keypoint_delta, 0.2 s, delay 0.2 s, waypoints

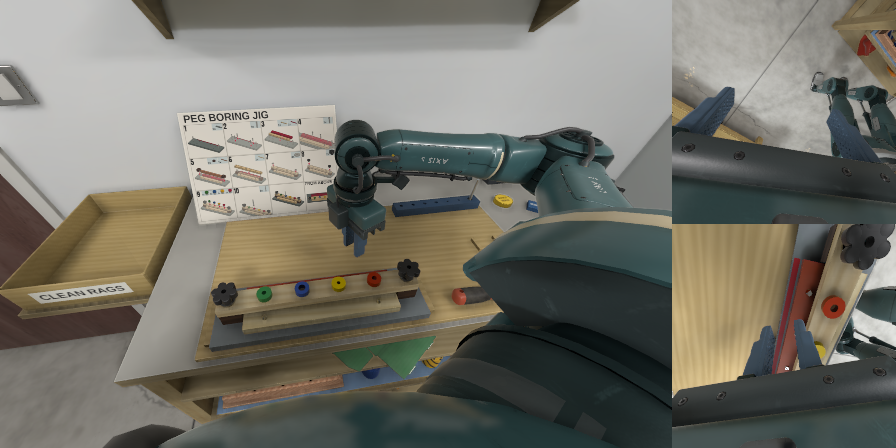R 36 375 355, 3 100 2, 55 0 -83, 24. L -558 213 -189, 0 100 0, 81 0 59, 110. Base. Head -36 42. Camera 501, 0 67 74, 100 0 0

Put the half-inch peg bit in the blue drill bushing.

R577496558507499505509499506 L500500500500500500500500500 B499500500
